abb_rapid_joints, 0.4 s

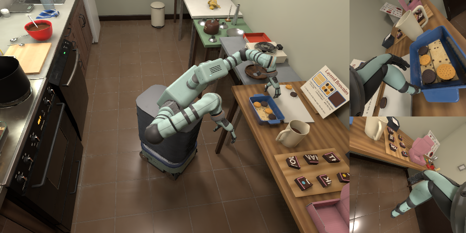R joints 157 96 -86 117 -116 112 -163, 499 -255 1041, 0 0 -100, 100 0 0, 81, tips 13 -10 103, 18 89 104, 3 90 105. L joints 108 96 -51 109 125 -92 53, 572 287 963, 0 -1 -100, -95 31 0, 59, tips 13 -4 105, 18 -74 106, 4 -75 105. Torso joints 52. Base. Camera 636 -908 1858, -36 55 -75, 81 59 4
T_ROB_R: MoveAbsJ [157.4,95.9,-86.2,116.6,-115.9,112.0,-162.7], vmax, fine, tool0;
T_ROB_R: g_MoveTo 80.6;
T_ROB_R: Set_thumb [12.6,-10.3,103.3];
T_ROB_R: Set_index [17.8,89.0,104.3];
T_ROB_R: Set_middle [3.4,89.6,105.3];
T_ROB_L: MoveAbsJ [108.4,96.5,-51.3,109.0,125.2,-92.2,53.4], vmax, fine, tool0;
T_ROB_L: g_MoveTo 58.7;
T_ROB_L: Set_thumb [12.6,-3.5,104.7];
T_ROB_L: Set_index [18.0,-74.3,105.7];
T_ROB_L: Set_middle [3.8,-75.4,105.2];
Set_torso [51.8];
Set_base [0.0,0.0,0.0];

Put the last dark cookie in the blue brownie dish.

T_ROB_R: MoveAbsJ [157.4,95.9,-86.2,116.6,-116.0,112.1,-162.7], vmax, fine, tool0;
T_ROB_L: MoveAbsJ [104.8,95.2,-51.4,91.8,122.8,-91.9,41.7], vmax, fine, tool0;
T_ROB_L: g_MoveTo 59.3;
T_ROB_L: Set_thumb [12.7,-3.2,104.7];
T_ROB_L: Set_index [18.0,-74.6,105.7];
T_ROB_L: Set_middle [3.8,-75.6,105.2];
